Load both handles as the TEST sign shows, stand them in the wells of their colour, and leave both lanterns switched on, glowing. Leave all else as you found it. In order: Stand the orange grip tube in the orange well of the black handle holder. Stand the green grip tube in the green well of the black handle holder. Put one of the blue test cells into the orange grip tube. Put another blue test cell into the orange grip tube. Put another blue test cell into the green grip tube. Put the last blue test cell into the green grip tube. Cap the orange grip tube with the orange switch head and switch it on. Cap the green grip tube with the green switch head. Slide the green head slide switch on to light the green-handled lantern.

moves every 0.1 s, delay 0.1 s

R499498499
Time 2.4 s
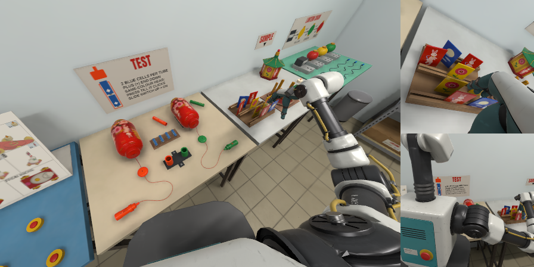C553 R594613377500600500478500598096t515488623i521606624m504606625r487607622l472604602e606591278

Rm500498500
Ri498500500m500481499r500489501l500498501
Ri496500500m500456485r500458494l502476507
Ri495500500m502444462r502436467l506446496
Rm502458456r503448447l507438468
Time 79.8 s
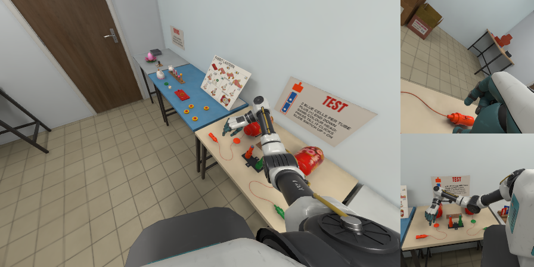C549 R537650379471595510406474477023t515520625i515573626m506543574r490540566l478539559e566607304

R469521513522485494500
R473517511519487495500
R479513509516489495500
R485510508513492496500
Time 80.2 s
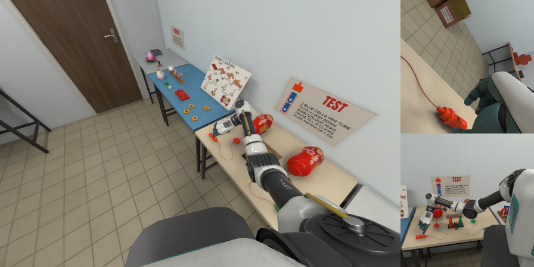C549 R525659385473591533412491453023t515520625i515573626m506543574r490540566l478539559e553609306

R490507505509495497500
R495504502505497499500
R498502499
R499499499500500500500
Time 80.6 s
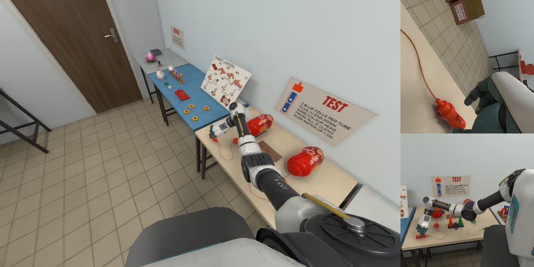C549 R522663388474587541416500446023t515520625i515573626m506543574r490540566l478539559e548610306

hold
hold
R499506498
R499514498
R500515499
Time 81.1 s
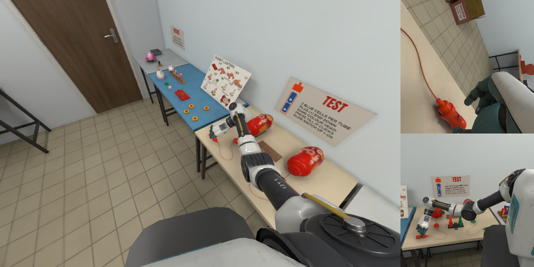C549 R521664388474588541416500446023t515520625i515573626m506543574r490540566l478539559e548609306

R500510499t500506500i500493500
R500505499
R499502498t500506500i500493500
R499499499t500506500i500493500
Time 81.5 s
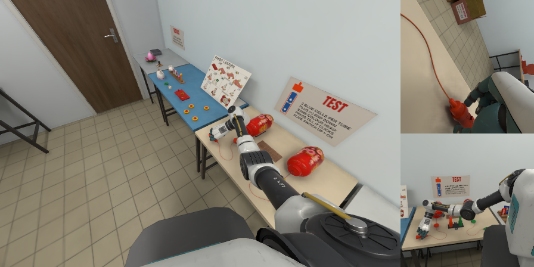C549 R522669388474588540416500446017t515524625i515569626m506543574r490540566l478539559e547608308

Rt500505500i500493500
Rt500505500i501493500
Rt500504498i501494498
Rt501512496i502487495m500500498r500500498l501500499
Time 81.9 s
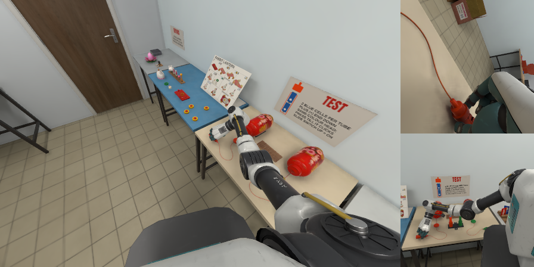C549 R521670388474588540416500446010t515529625i515563627m506543574r490540566l478539559e547608308

Rt502519493i503481492m500500497r500500497l501501497
Rt502522493i503480492
Rt502521493m500500497r500500497
R499495498m500500497r500500497l501500498
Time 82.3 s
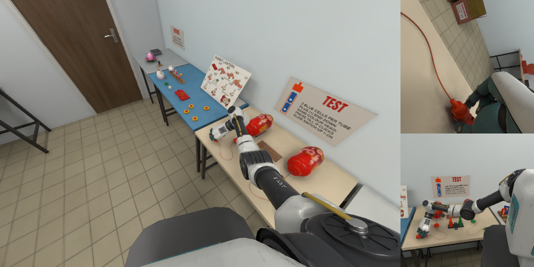C549 R521670388474588540416500446008t515529624i515561625m506544572r490540563l479540557e547608308

R500493498m500500497l500500498
R500492498500501500500m500500497r500500497l500500498
R501491498499503501500
R506485495494508503500t502520494m500500497r500501497l500501498
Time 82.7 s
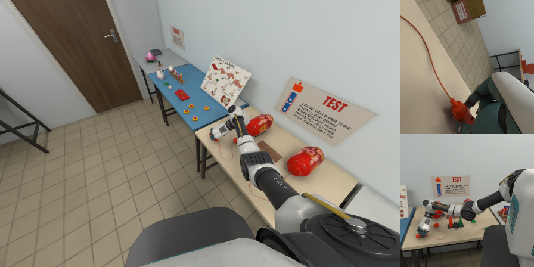C549 R522668388474588540416500446008t515530624i515561625m507544568r490540560l479540555e547609307

R512479491488515506500
R518475488483521509500m500500497r500501498l500501498
R523474486481524511500
R527473485480525511500
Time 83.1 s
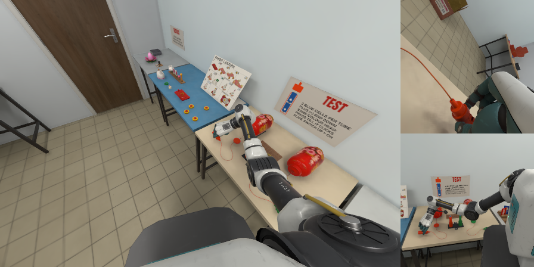C549 R526661385474591532407486465008t515529624i515561625m507544565r490541558l478541552e555612302

R528474485479525512500m500501498r500501499l500501499
R528474484478524512500
R528474482477523512500
R528474481476523511500r500501499
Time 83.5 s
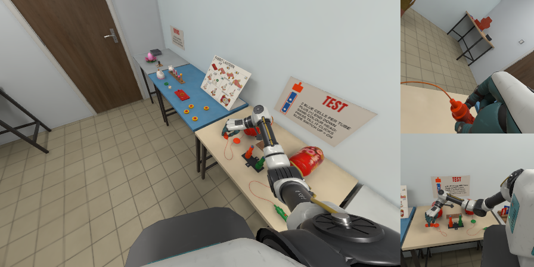C549 R538651378467594514406466507008t515530624i515561625m507545563r490542557l478542551e572613294

R528475480476522510500
R528476479475522510500
R527478478475522510500
R526481478475521508500
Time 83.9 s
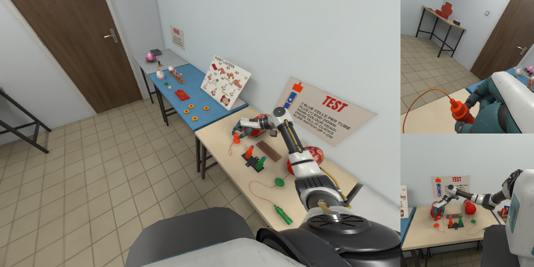C549 R549640370455589494421463549009t515530624i515561625m507545563r490543556l478542551e591608283

R524483479475520507500
R521487481476518505500
R519491483479516504500
R515495487483513502500
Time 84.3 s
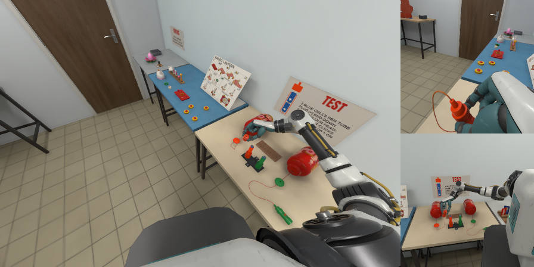C549 R559634361443579479443480580009t515530624i515561625m507545563r490543556l478542551e607596273

R511498490487510501500
R507500492491507500500
R506501494493505500500
R504501496496503500500
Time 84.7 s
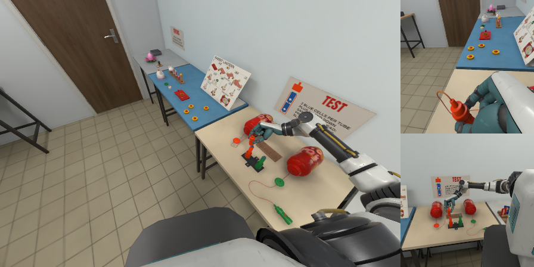C549 R565633356437573473457496590009t515530624i515561625m507545563r490543556l478542551e614586269

R502501498498501499500
R500500498499500499500
R499499499
hold
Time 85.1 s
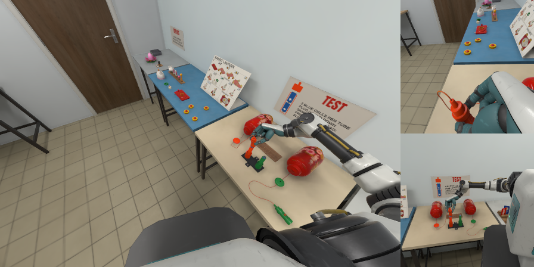C549 R566633355437572472459500591009t515530624i515561625m507545563r490543556l478542551e614585268

hold
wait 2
R498499500500500501500
R497500501500500502500
R498502501
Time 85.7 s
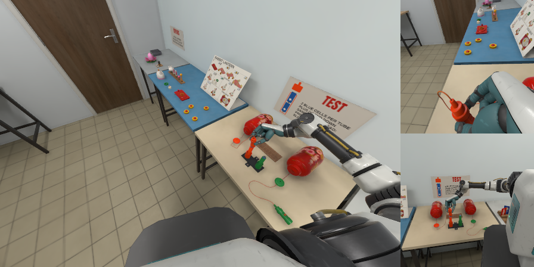C549 R566634355436572472459500591009t515530624i515561625m507545563r490543556l478542551e614585268

R499503500
R499504499
R499504499
R499503500
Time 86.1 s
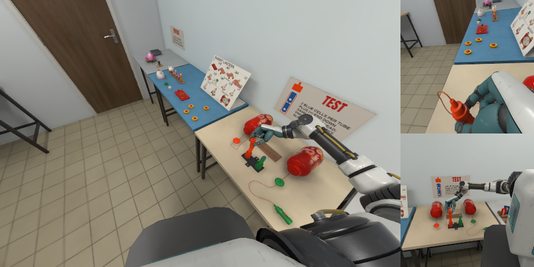C549 R566636355435571472459500591009t515530624i515561625m507545563r490543556l478542551e613588268

R499501500
R501500501500500501500
R503500501499500502500
R504501502498501505500
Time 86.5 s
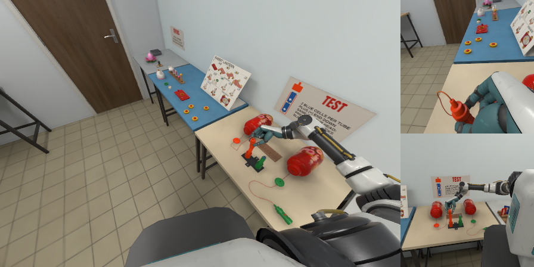C549 R566637356435570472459499591009t515530624i515561625m507545563r490543556l478542551e612589269

R504502501497500507500
R504503502496500510500
R505503502494500513500
R504504501494500513500
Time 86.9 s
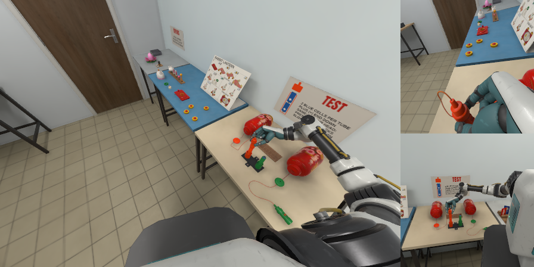C549 R568638356427560468460499592009t515530624i515561625m507545563r490543556l478542551e609594271

R502503501496500510500
R500503500498500505500
R499502499
R499502499
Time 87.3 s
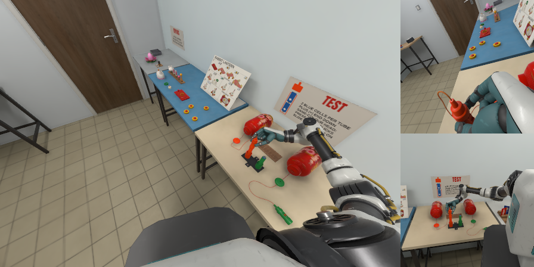C549 R569640357420549465460499592009t515530624i515561625m507545563r490543556l478542551e604598275

R499501499500500500500
R499498499
hold
hold
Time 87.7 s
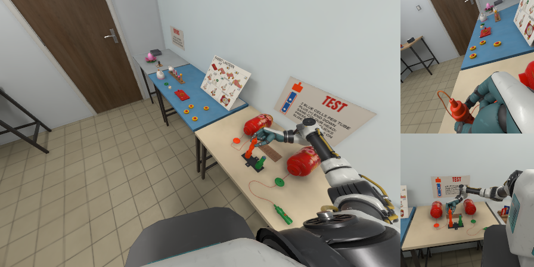C549 R569640357420549465460499592009t516530624i515561625m507545563r490543556l478542551e604599276

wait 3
Rt501524491i504478491
R499500499t502529488i505474488
R499501499t502530488i505473488
R499502499
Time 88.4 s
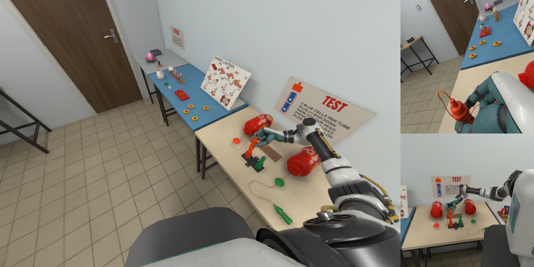C549 R569640357420549465460499592008t516530624i515561625m507545563r490543556l478542551e604599275

R499503500i505472487
R499503500
hold
hold
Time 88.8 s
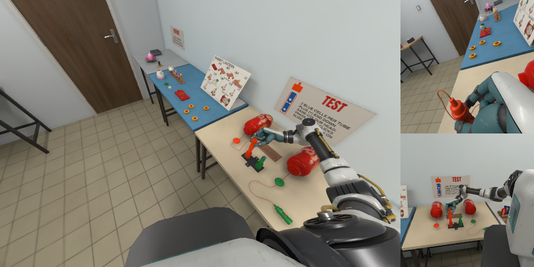C549 R569641357420549465460499592008t516530624i516561625m507545563r490543556l478542551e603599276

R499498498t500515495i502485495
R499495498t499500500i501500500
Rt500498500i500502500
R499497500t501496500i500504500
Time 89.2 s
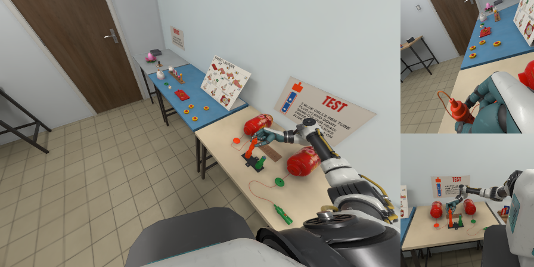C549 R569640357420549465460499592009t515529624i516562626m507545563r490543556l478542551e604599275

R504499502t501495500i499506500m500499503r500499502l500499501
R510500504t500503500i500498500m499499512r500498510l501497509
R513502505t500510499i501491498m500499510r500498509l501497507
R513503505t500515497i502485496m500500503r500500503l501499503
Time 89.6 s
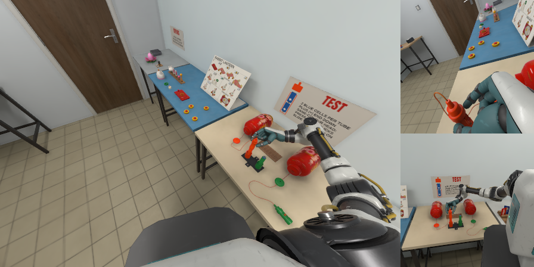C549 R571640358420549465460499592015t516526624i515567626m507544566r490541559l478541553e603599277

R509505504t499504500i500495500m500500503r500500503l500500502
R505506502t499500501
R501505500t499498502i499502502
R500504499t500502501i500497501
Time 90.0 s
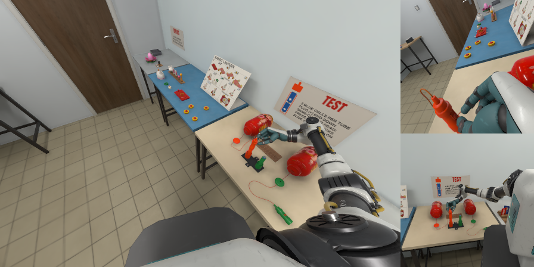C549 R576643360420549465460499592000t515535624i516557625m506543574r490540565l478539559e600599282

R499503498t500504500i500496500
R498502498t500506500i501494500
R497502498t500505500
R496501498t500505500
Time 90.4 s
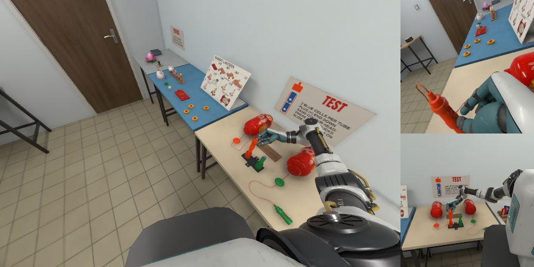C549 R576645360420549465460499592000t515538624i516554626m506543575r490540566l478539559e599600283

R494499497t500504499i501494499m500500499r500500499
R493498496t501509497i502489497m500500498r500500498l501500498
R493498496i501491497m500500497r500500497
R494498496t500505498i500495498m500500497r500500497l501500497
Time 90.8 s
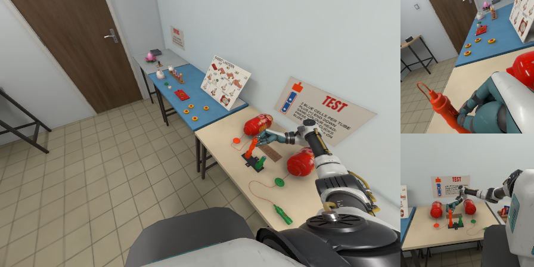C549 R574646359420549465460499592000t515540625i517551626m506543574r490540566l478539559e599601281

R495496497t500506498i500493498m500500497r500500497
R497495498t501511496i502488496m500500497r500500497l500500498
R498494499m500500497r500500497l500500498
R498493499t501507497i501492497m500500497r500500497l500500498
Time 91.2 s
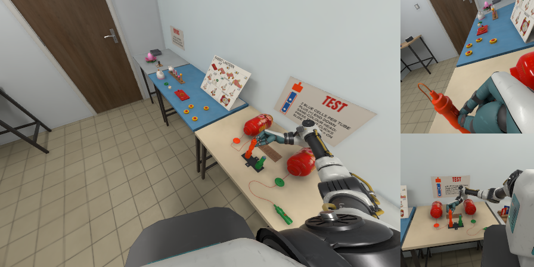C549 R573645358420549465460499592000t514541624i517551626m506543570r490540562l479539556e600601279

R499494499t501506498i501494498m500500497r500501498l500501498
R499495499m500501498
R499496499l500501499
Rt501508498i501492497m500501499r499501499
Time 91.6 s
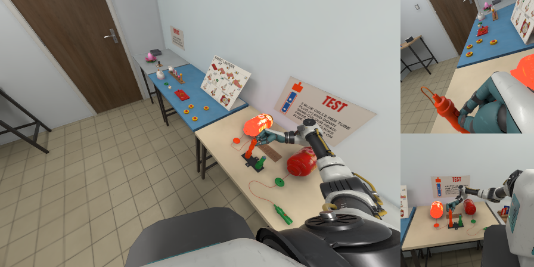C549 R573643358420549465460499592000t514540624i517551626m506544566r491541559l479540554e601600279

Rl500501499
Rt501506498i501493498
hold
R502498500l500500501
R505498501
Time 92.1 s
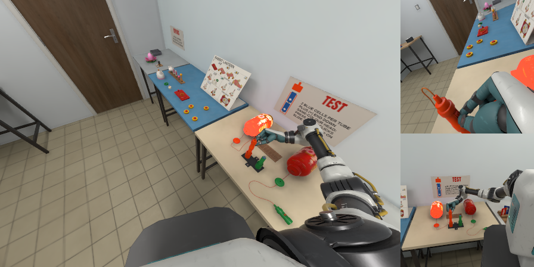C549 R573643358420549465460499592000t514540624i517551626m506545565r490542558l478541553e601600279

R508496503t501507498
R509495504t502509497i502491497l501500499
R507494502t502510497i502490497m500500499r500501499
R504495500500499498500l500500499
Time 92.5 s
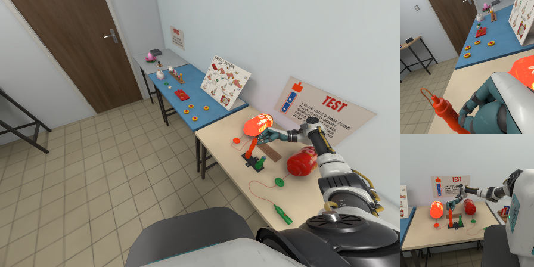C549 R576642360420549465460499592000t514540624i517550625m506545565r490542558l478541553e600599282

R506493499499498494500t501503499i500498499m500500501r500500501l500500501
R508491499498496489500t501490500i498512501m500499505r500499505
R509491497497495484500t501483500i498519501m500498508r501497505l501498506
R509493495496495480500t500482500i498520500m500499508r500499506l500499503
